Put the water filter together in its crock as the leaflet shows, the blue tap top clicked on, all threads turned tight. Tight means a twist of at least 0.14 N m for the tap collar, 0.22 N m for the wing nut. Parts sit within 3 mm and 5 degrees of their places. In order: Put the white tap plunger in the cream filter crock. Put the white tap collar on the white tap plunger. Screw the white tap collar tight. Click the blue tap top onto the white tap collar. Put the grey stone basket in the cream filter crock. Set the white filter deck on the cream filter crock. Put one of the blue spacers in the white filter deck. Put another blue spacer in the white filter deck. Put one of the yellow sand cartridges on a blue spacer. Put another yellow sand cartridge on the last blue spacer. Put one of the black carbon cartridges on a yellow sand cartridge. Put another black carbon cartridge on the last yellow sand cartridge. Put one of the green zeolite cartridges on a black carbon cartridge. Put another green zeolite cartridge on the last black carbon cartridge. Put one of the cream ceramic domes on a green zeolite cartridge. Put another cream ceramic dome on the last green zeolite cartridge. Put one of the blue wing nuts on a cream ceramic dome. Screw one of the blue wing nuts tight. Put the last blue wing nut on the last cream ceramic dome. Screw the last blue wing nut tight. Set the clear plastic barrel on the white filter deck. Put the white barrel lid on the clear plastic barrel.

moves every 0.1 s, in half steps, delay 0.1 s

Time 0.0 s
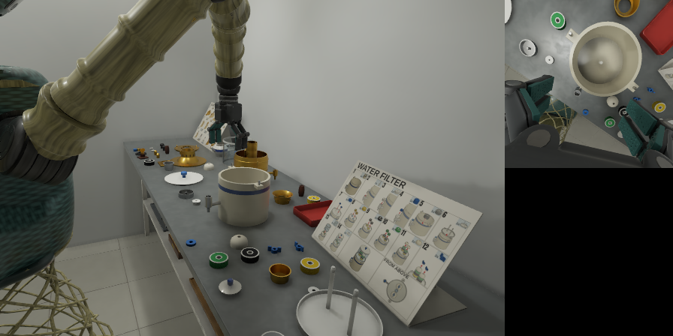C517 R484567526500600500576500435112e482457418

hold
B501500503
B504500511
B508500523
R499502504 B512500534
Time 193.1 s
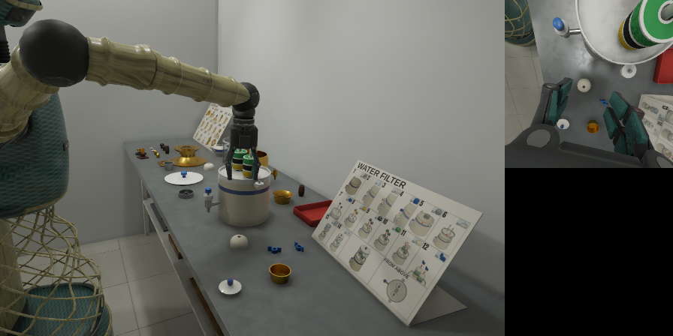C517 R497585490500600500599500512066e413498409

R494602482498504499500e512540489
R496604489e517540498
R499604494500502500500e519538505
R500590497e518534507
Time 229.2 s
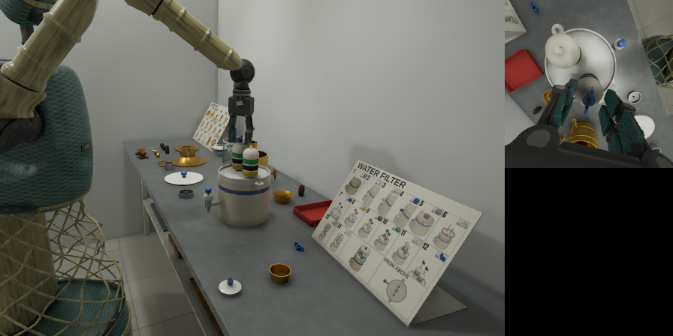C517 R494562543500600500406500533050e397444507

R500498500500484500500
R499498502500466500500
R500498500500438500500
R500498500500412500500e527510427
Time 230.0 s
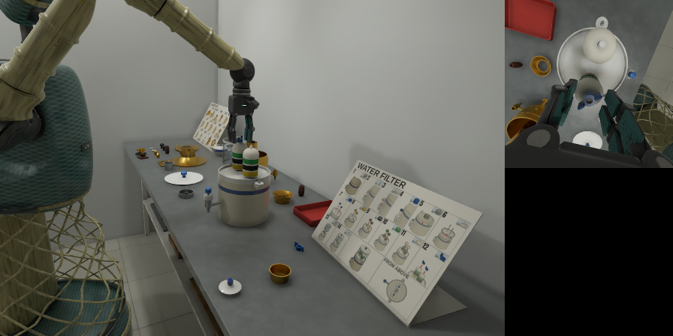C517 R494562542500600500418500443050e405448485

R501498498500398500500e529530431
R500498500500398500500
R500500500500398500500e530538436
R499500502500396500500
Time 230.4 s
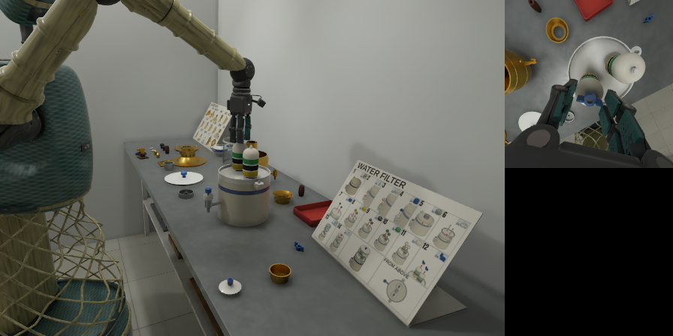C517 R494562542500600499482499402050e411455471

R500500500502396501500
R500500500502396501500e528542448
R500500500500398500500
R500500500500400500500e525542458
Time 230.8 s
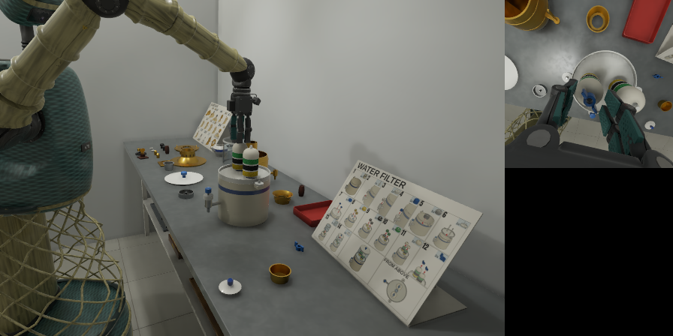C517 R494562542500600500564500423050e417464460

R499500502500410500500
R500500500500424500500e517534470
R500500500500456500500
R500500500500486500500
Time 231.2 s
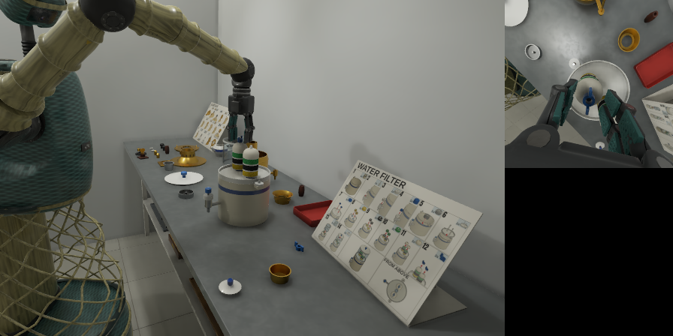C517 R494562542500600500594500466050e420471454

hold
R499500502500500500460
R499500502500500500460
R500500500500500500460
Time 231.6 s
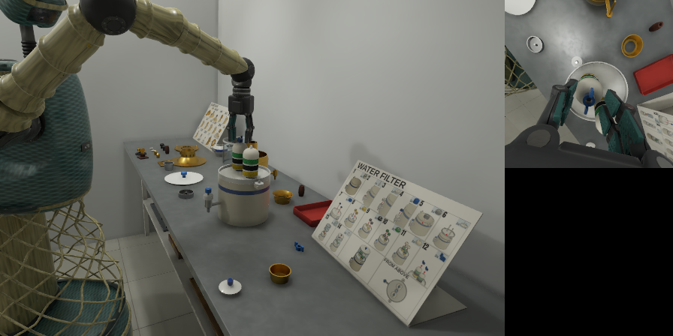C517 R494562542500600500595500468034e421471454

R500498500500500500479
R499500502500504500500
R499500502500516500500
R500502503500536500500
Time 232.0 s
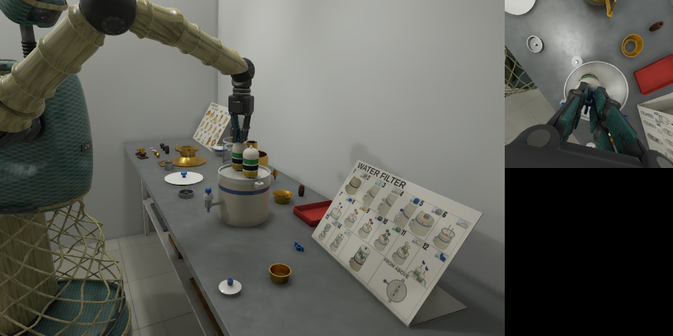C517 R494562542500600500594500466015e420470455

R500502503500568500500e488476524
R500504503500594500500
R500504503500608500500e477458543
R500504503500610500500
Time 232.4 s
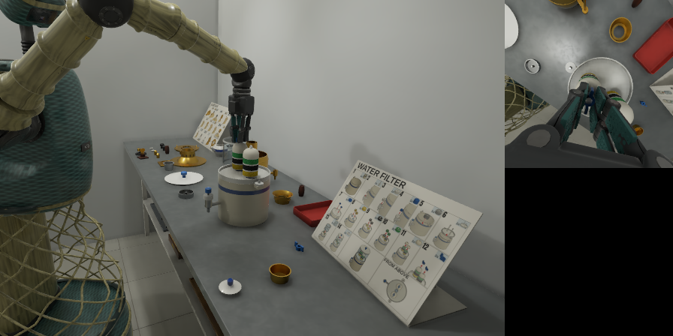C517 R494562542500600500562500422015e416463461

R500504503500610500500e474458554
R499504504500612500500
R499504504500610500500e472462562
R499504504500610500500
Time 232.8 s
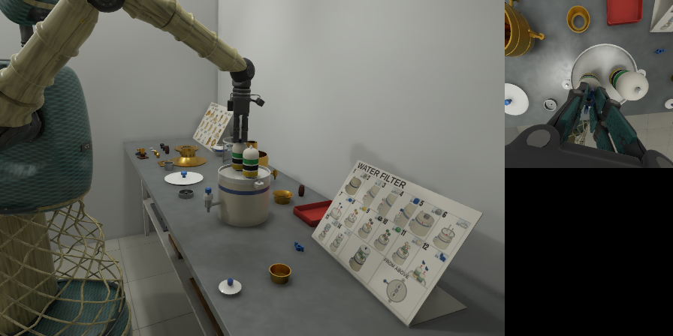C517 R494562542500600500485500401015e410454473

R499506504499612502500e472466571
R499506504499612502500
R499506504500608500500e471474575
R499506504499608502500
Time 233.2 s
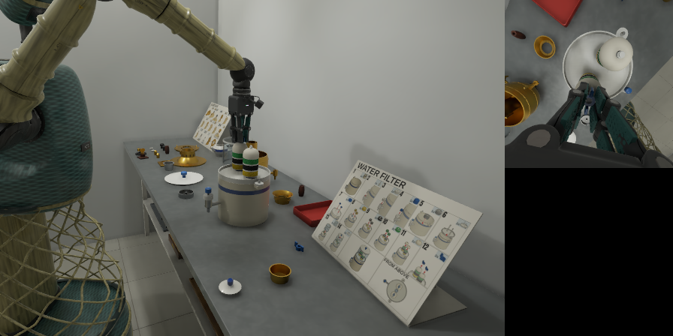C517 R494562542500600500417500444015e403447488

R499506504499610502500e472484583
R499506504499610502500
R499508504499610502500e472492586
R499508504497608500500e474498588
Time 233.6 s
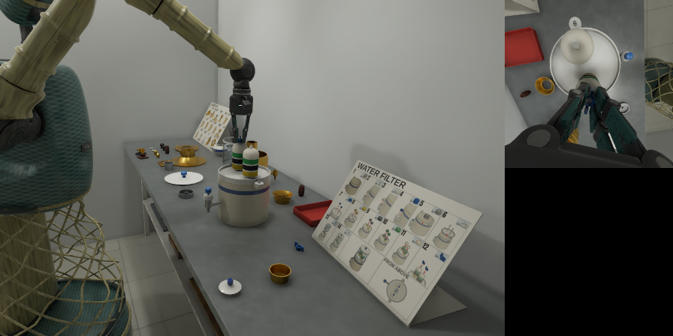C517 R494562542500600500403500522015e397444506

R499508504497598500500e477502577
R499508504499580502500e489502541
R499508504500548500500e499502510
Re503502500
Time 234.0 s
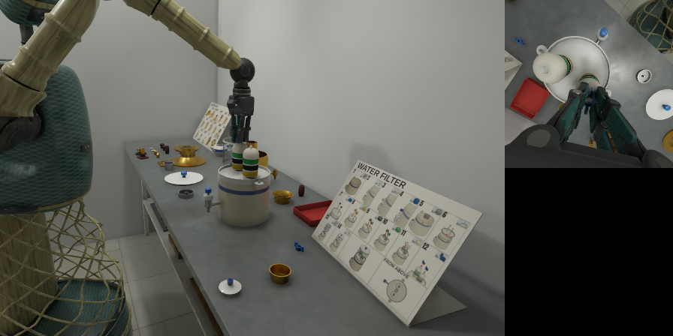C517 R494562542500600500436500577015e394443515

hold
hold
R499508504500500500535
hold
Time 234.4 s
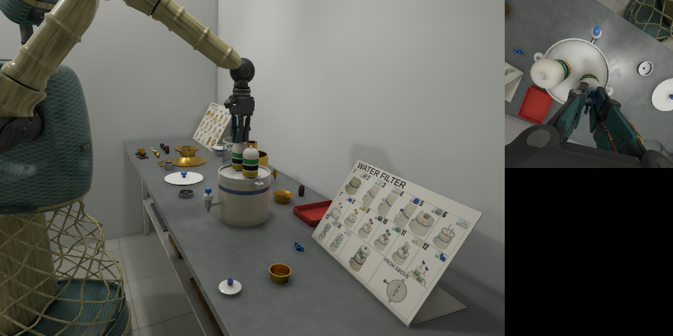C517 R494562542500600500439500579016e394443515

hold
R499500502
hold
hold
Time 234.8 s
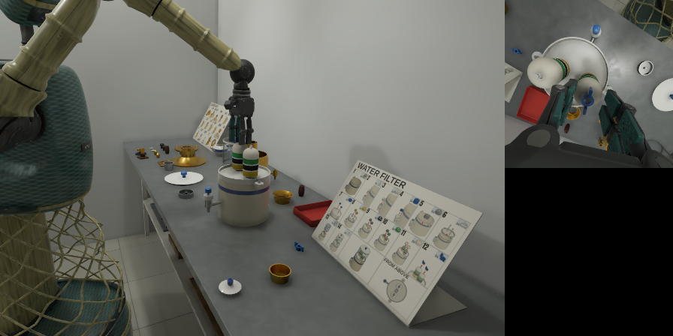C517 R494562543500600500439500579050e394444515

R500500500500492500500
R500498500500476500500
R500498500500450500500
R500498500500418500500e522502433
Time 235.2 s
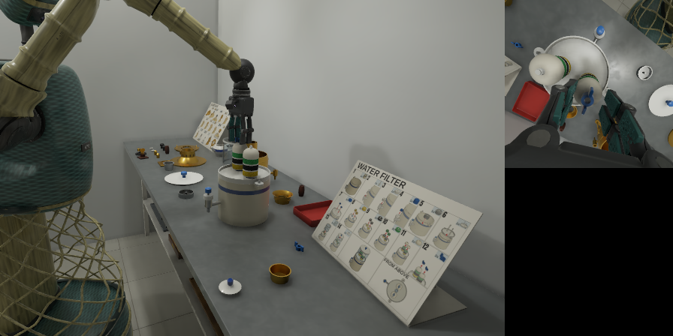C517 R494562543500600500425501566050e395443511

R500500500500398500500
R501500498502394501500
R500498500502392501500e532516415
R500498500500390500500
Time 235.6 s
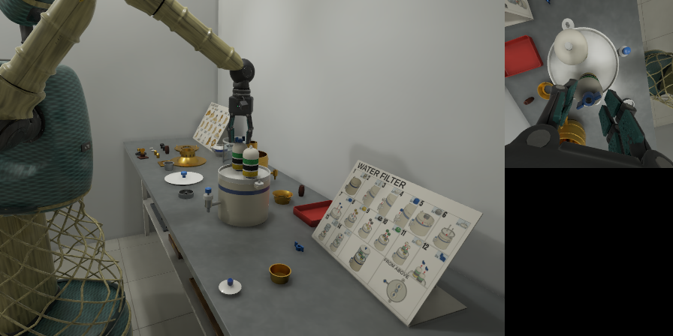C517 R494562543500600500400500494050e402446494

R501500498500392500500e531524419
R500500500500392500500
R500498500502392501500e530534426
R499498502502392501500
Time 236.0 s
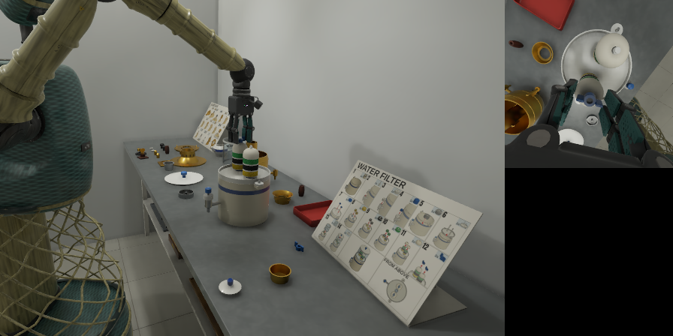C517 R494562542500600499437500423050e408451478

R500500500500392500500e531540435
R500500500500392500500
R500500500500394500500e530542442
R500500500500394500500
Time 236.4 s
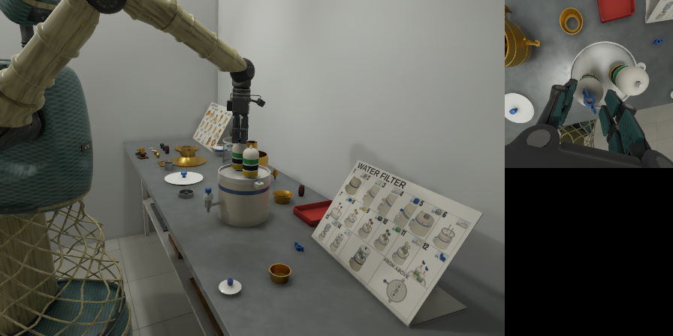C517 R494562543500600499512499401050e415460464

R500500500500392500500e527546452
R500500500502392501500
R500500500502392501500
R500500500500392500500e522544464
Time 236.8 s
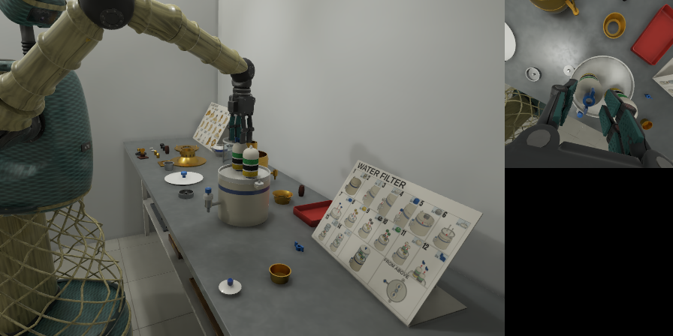C517 R494562542500600500581500441050e420469455

R499500502500392500500
R500500500500392500500e520544470
R500500500500392500500
R500500500500390500500e519544474
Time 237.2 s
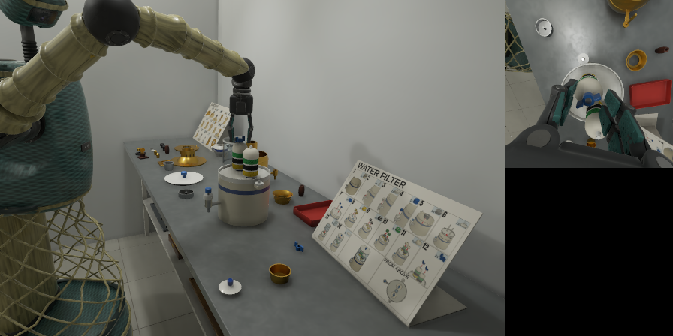C517 R494562542500600500598500518050e424479449

R500500500500392500500
R500500500500394500500e515540479
R499500502500392500500
R499500502500392500500e514540483
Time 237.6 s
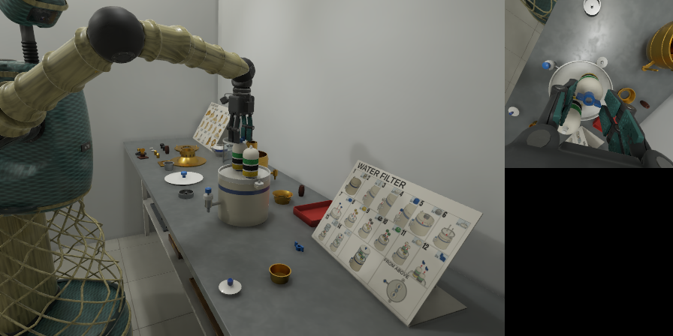C517 R494562542500600500554500584050e428487444

R500500500500400500500
R500502500500412500500e510530488
R500500500500436500500
R499500502500470500500
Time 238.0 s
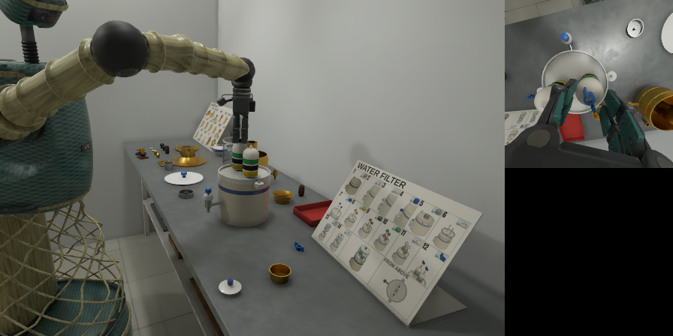C517 R494563542500600500493500600050e430494442

hold
hold
R500500500500502500460
R500500500500502500460
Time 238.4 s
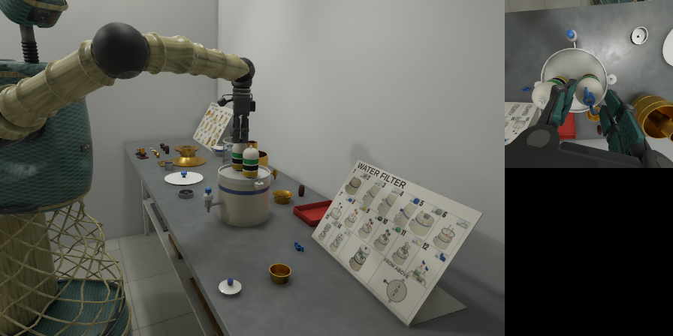C517 R494562542500600500490500599036e430494442

R499500502500500500460
R499498502500500500476
hold
hold
R500500500500508500500
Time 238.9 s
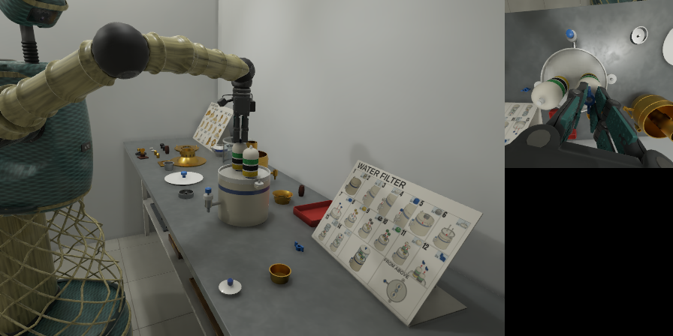C517 R494562542500600500490500600016e430494442

R500502500500524500500
R499504502500550500500e498490506
R499504502500580500500
R499504502500598500500e491474511
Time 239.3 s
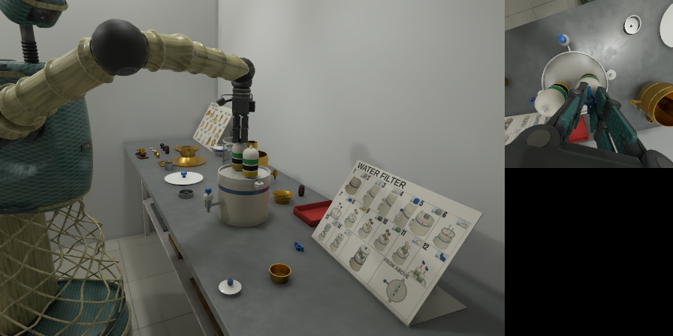C517 R494562542500600500526500596016e429490443

R499504502500604500500
R499504502500604500500e487466515
R499504502500608500500
R500504503500610500500e485462521
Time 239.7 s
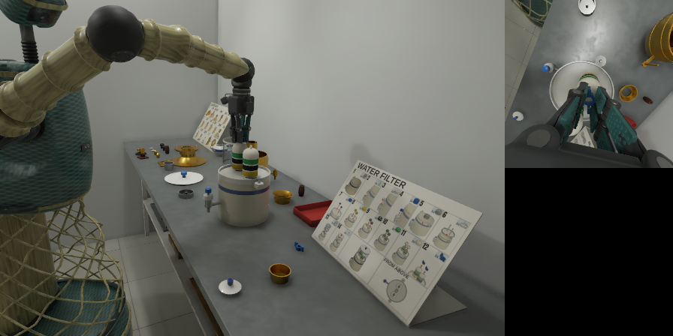C517 R494562542500600500587500550016e426483446

R500504503500610500500
R500504503500610500500e484460526
R500504503500610500500
R500504503500610500500e480458533
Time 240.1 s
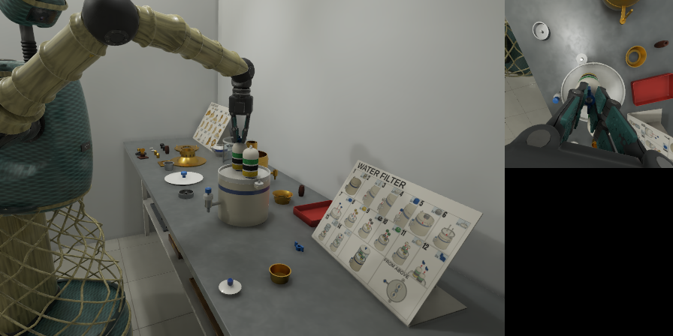C517 R494562542500600500595500469016e422474452

R500504503500608500500
R500504503500610500500e478458539
R502504504500610500500
R502504504500610500500e479458547
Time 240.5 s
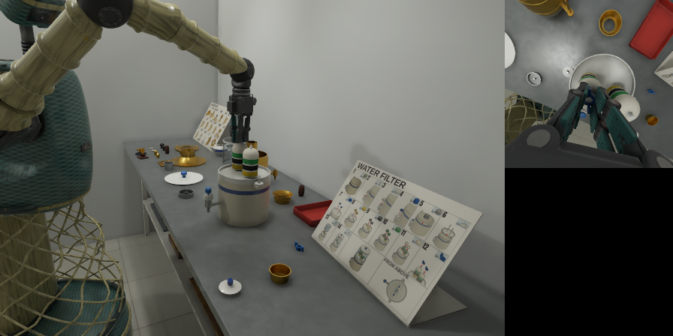C517 R494562542500600500533500405016e417464460

R502506504500610500500
R502506504500610500500e475460555
R502506504499610502500
R500506503499608502500e473464564
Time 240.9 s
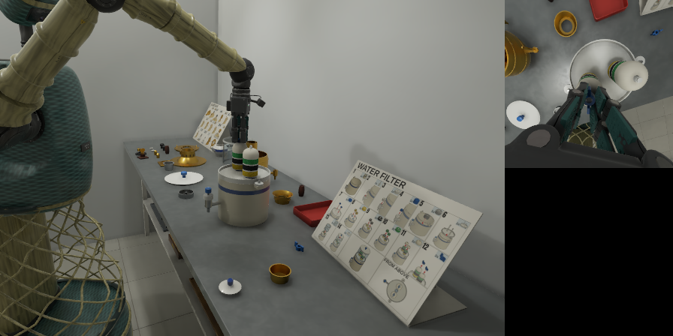C517 R494562542500600500462500408016e411455471

R500506503500610500500
R500506503500612500500e471466572
R500506503497610500500
R500508503499608502500e472476578
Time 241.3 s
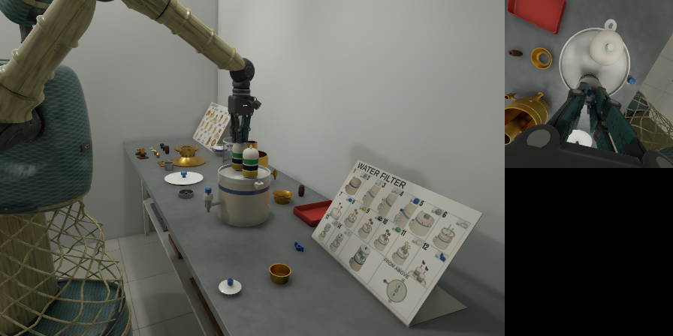C517 R494562542500600500406500466016e404448486

R499508504499608502500e474482578
R500508503499610502500e472484583
R499508504499610502500e472490586
R497508503497604500500e474496585
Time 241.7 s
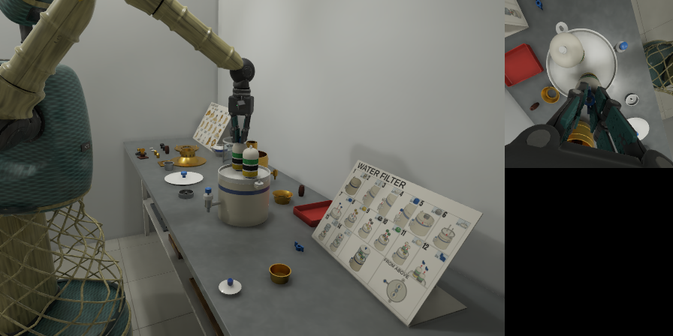C517 R494562542500600500411500546016e398444503

R497508503499592502500e477500577
R497508503499572502500e484502562
R497508503499538502500
hold
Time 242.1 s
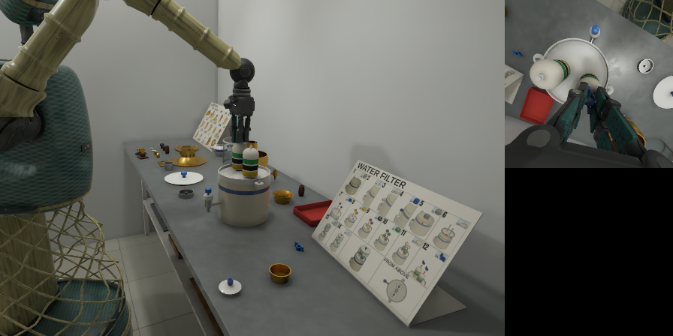C517 R494562542500600500445500584016e394443514

hold
R497508503499498502534
hold
hold
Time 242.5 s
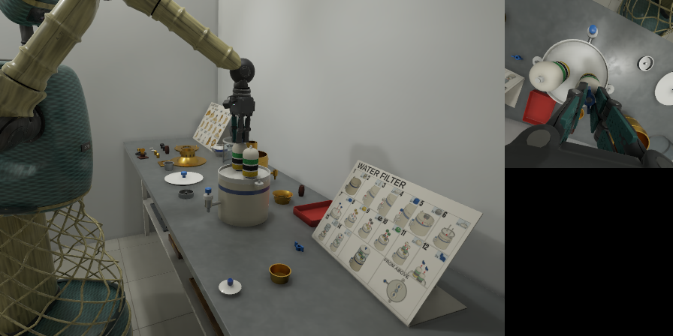C517 R494563542500600500445500584034e394444515

hold
hold
R499500502500488500500
R502500501500470500500
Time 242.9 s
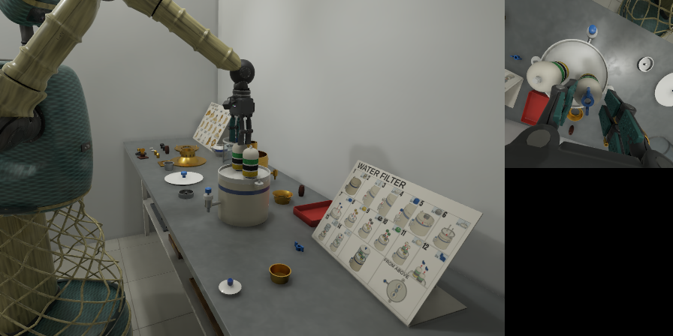C517 R494563543500600499442500582050e395444515

R500498500500438500500
R498498499502408501500e524502424
R498498499502394501500
R501498498501392498500e530512413
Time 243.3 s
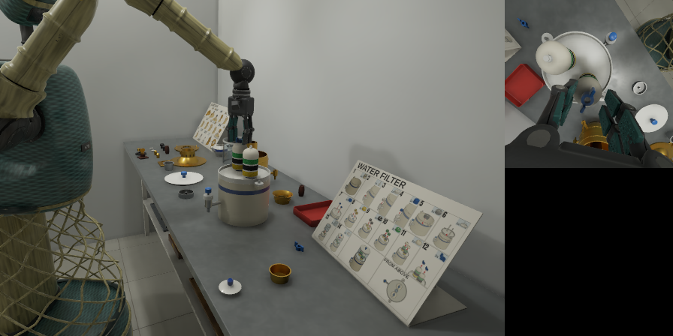C517 R494563542500600499406500534050e399444501

R502500501501390498500
R500500500500390500500e532522418
R500498500500390500500
R500498500502392501500e532532425
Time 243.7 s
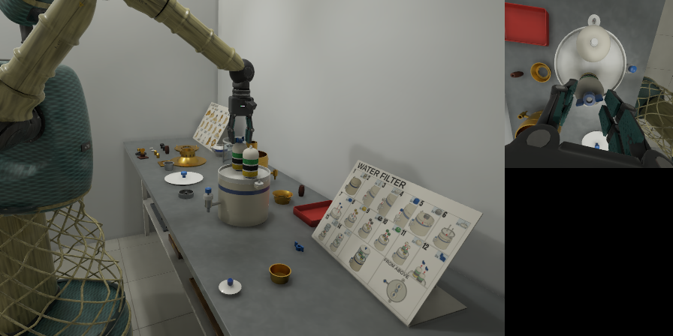C517 R494563542501600499411500454050e406449484

R499500502502392501500
R500500500500390500500e532538430
R500500500500390500500
R500500500500392500500e530544439
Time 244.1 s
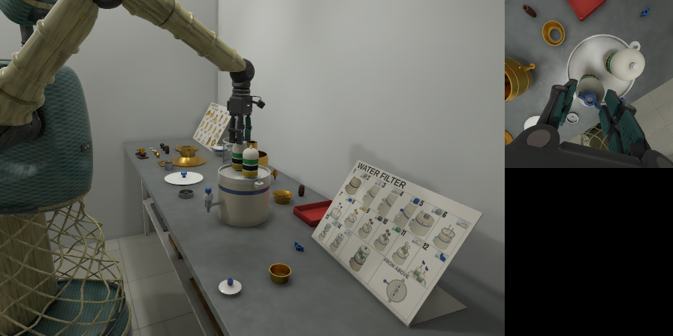C517 R494563543500600500473500404050e412456469

R500500500500390500500
R501500498500390500500
R500498500500390500500e527546452
R499500502500390500500
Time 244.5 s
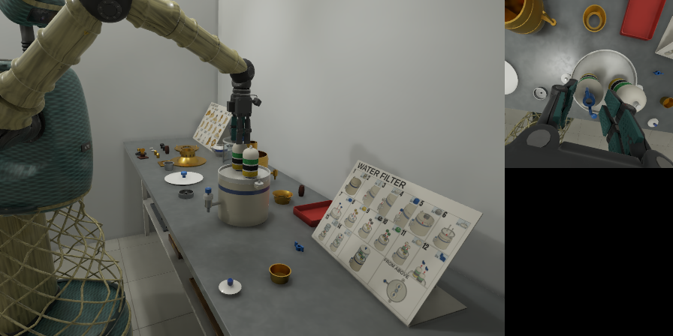C517 R494563543500600500554499416050e418466458

R500500500500392500500e525548461
R500500500500390500500
R500500500500390500500e521546468
R500500500500392500500
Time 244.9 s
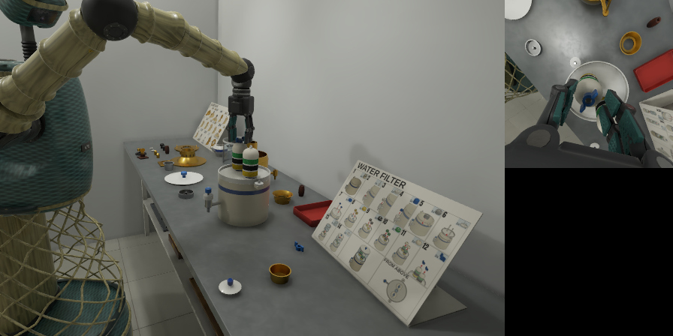C517 R494563542500600500598499482050e423476450

R500500500500392500500e520542475
R499500502500390500500
R500502500500390500500e518542478
R500500500500390500500
